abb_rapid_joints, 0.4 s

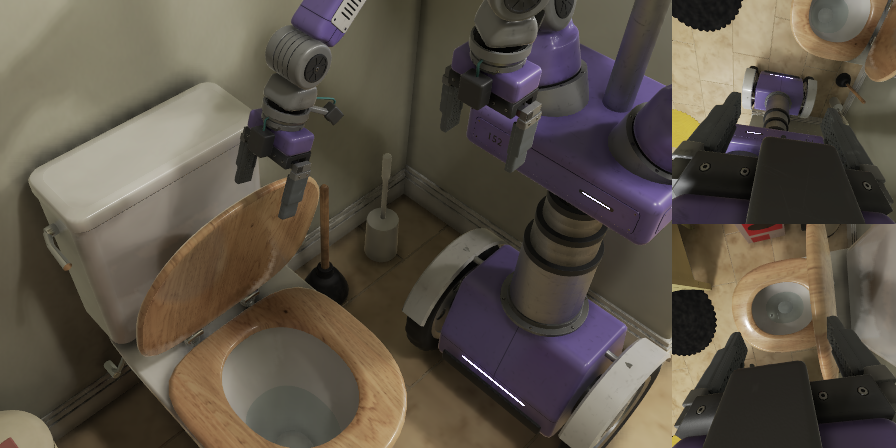R joints -8 36 -19 94 -12 30 1, 572 -242 934, 34 0 -94, 0 -100 0, 94. L joints -31 25 -1 85 -17 81 34, 429 30 1128, 0 0 -100, 0 -100 0, 94. Torso joints 198. Camera 1068 431 1764, -47 -49 -74, -72 69 0
T_ROB_R: MoveAbsJ [-8.4,36.0,-19.0,93.9,-11.8,29.7,0.6], vmax, fine, tool0;
T_ROB_R: g_MoveTo 94.0;
T_ROB_L: MoveAbsJ [-30.9,25.0,-1.3,85.1,-17.0,80.6,34.0], vmax, fine, tool0;
T_ROB_L: g_MoveTo 94.0;
Set_torso [198.3];

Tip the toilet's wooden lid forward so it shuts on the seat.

T_ROB_R: MoveAbsJ [-12.4,29.5,-20.5,96.3,-13.3,34.5,2.4], vmax, fine, tool0;
